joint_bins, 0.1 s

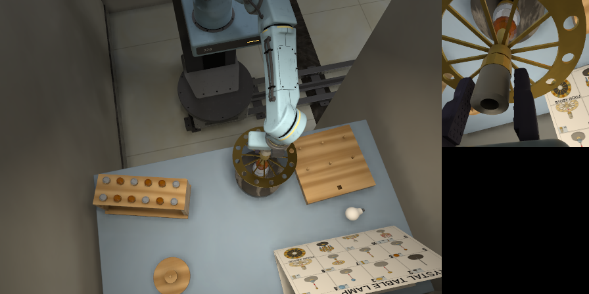R joints -17 50 -27 63 -3 85 -17, 699 53 1027, -1 -1 -100, 26 97 -1, 41. Torso joints 546. Base. Camera 996 -148 1947, -35 6 -94, 21 98 -2

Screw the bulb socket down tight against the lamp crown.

133 124 140 133 120 123 91 144 128 128 128 128
